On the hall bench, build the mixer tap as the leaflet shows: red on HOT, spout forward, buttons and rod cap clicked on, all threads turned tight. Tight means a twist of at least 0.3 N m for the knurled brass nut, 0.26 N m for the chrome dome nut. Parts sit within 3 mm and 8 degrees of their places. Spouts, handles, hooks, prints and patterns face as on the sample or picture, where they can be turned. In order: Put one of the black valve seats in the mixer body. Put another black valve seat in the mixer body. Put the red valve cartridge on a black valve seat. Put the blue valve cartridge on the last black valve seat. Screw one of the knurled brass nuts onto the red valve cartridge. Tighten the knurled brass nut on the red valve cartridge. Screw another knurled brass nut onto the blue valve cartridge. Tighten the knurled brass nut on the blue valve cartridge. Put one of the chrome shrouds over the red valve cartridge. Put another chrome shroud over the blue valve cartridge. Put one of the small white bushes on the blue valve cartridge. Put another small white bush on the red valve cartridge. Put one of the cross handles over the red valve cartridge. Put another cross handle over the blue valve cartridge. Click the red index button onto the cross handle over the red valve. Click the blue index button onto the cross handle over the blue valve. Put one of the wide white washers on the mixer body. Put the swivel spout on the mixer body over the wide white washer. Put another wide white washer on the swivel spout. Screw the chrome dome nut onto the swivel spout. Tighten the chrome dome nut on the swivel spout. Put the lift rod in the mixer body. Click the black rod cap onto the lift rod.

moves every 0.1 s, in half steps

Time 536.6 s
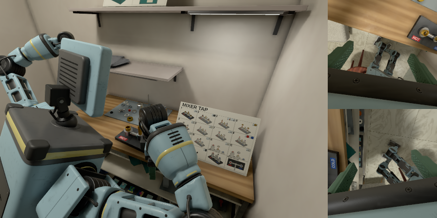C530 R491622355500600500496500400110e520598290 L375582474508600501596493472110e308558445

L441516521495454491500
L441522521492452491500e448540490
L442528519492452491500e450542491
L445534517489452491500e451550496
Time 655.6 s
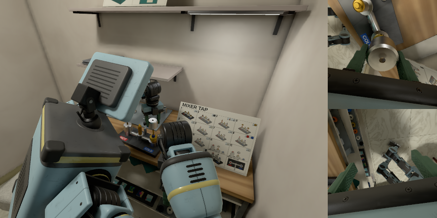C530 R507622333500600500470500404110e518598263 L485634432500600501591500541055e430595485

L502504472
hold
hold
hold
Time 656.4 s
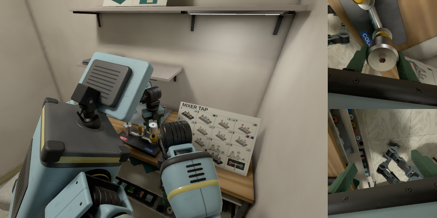C530 R507622333500600500470500404110e518598263 L486640430500600501591500541055e432597484

L500540500
L500536500
L500526500
L500520500
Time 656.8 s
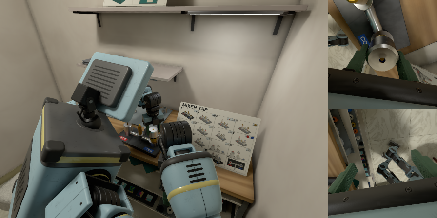C530 R507622333500600500470500404110e518598263 L486647430500600501591500541055e432602485

L500520500
L500528500
L500532500
L500532500
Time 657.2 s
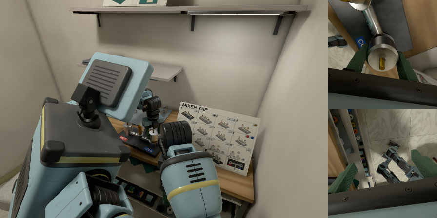C530 R507622333500600500470500404110e518598263 L486654430500600501591500541055e432605485

L500524500
L497518499
hold
hold
L500504500
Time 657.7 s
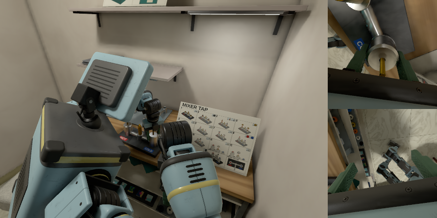C530 R507622333500600500470500404110e518598263 L486656430500600501591500541055e432607486

hold
hold
L500502500
L500502500500500500513
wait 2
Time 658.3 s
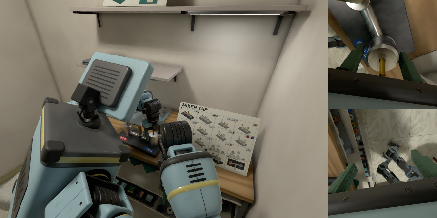C530 R507622333500600500470500404110e518598263 L486657430500600501591500541068e432607486

hold
L500496500
L500480500
L500460500
L500444500e498464494
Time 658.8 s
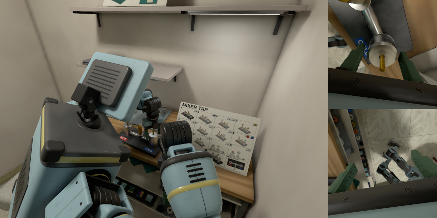C530 R507622333500600500470500404110e518598263 L486652430500600501591500541068e432605485

L500438500
L500442500
L499452503
L498470518502504499500
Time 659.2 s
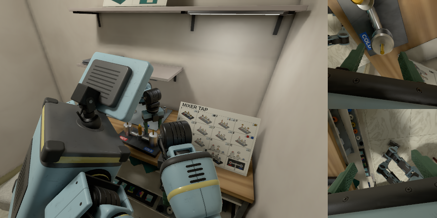C530 R507622333500600500470500404110e518598263 L486641430500600501591500541068e432598484

L494488538502506499465
L487506567504510499500
L483518589504516499500
L480534598504518499500
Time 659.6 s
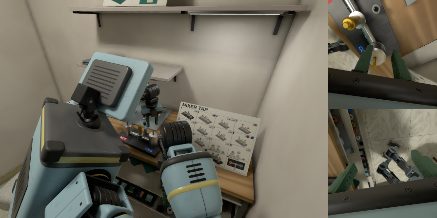C530 R507622333500600500470500404110e518598263 L484640443501600503594498533033e424600490

L477544601507518500500e434530538
L476552599507520500500e433530533
L476552599507520500500e433526529
L474550600506518501500
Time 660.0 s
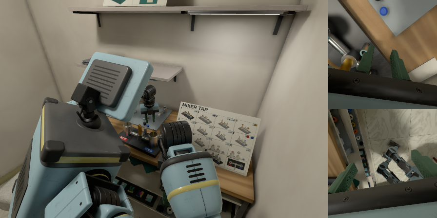C530 R507622333500600500470500404110e518598263 L479649462502600507598497521033e409607497

L475544602506518501500
L476538603507518500500
L477530608507520500500
L479522611507520500500
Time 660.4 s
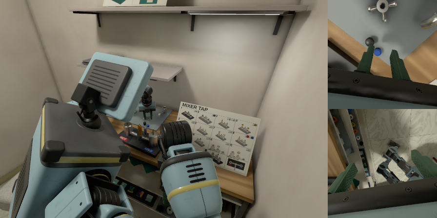C530 R507622333500600500470500404110e518598263 L473659488503599511600497505033e397612500

L482516612507520500500
L486508611506518501500e475500502
L490502613506518501500e484496501
L493500614507520500500e496496501
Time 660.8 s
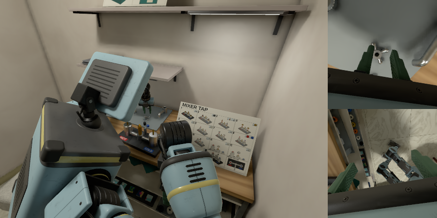C530 R507622333500600500470500404110e518598263 L470661512504599515600497491033e390613501

L493500614508520502500
L496500614508518502500
L498502608508518502500
L498504586506516501500
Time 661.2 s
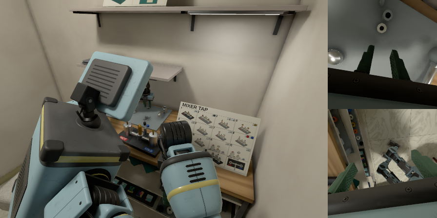C530 R507622333500600500470500404110e517597262 L469662536505598519597500477033e393613501

L500504560504510499500
L501502530503506501500
hold
L502500499
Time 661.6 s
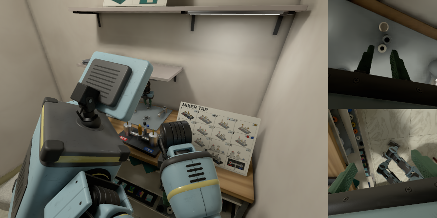C530 R507622333500600500470500404110e517597262 L468662545505598520596501472033e395613501

hold
L500502500
L502512499
L502524499
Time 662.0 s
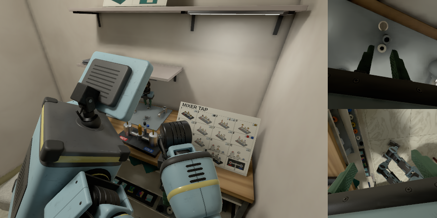C530 R507622333500600500470500404110e517597262 L469663545506598521596500472033e395614501

L502530499
L500528500
L500526500
L500522500
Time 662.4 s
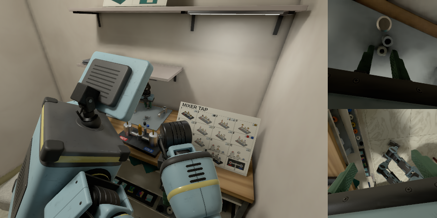C530 R507622333500600500470500404110e517597262 L469669544505598521596501472033e395616501

L500512500
hold
hold
L500500500502500499482
